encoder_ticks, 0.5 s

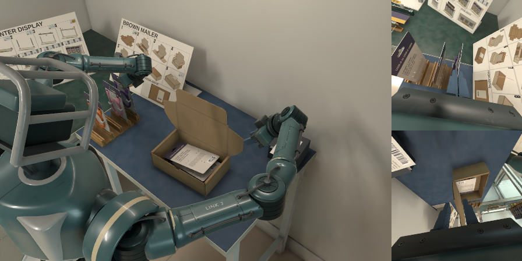R joints 89 36 -96 56 131 -73 -79, 602 -184 229, 1 63 -78, -100 0 -1, 29. L joints 95 34 -112 71 63 -96 -55, 583 387 211, 8 69 -72, 100 -7 5, 0. Torso joints 451. Base. Camera -162 -605 1158, 53 45 -72, 62 -79 -4
3060,2460,961,2682,3537,1216,1153,29,3134,2439,769,2857,2760,958,1424,0,451,0,0,2048

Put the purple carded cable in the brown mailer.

3062,2460,961,2683,3537,1215,1155,29,3183,2525,899,2952,2925,963,1402,0,450,0,0,2048
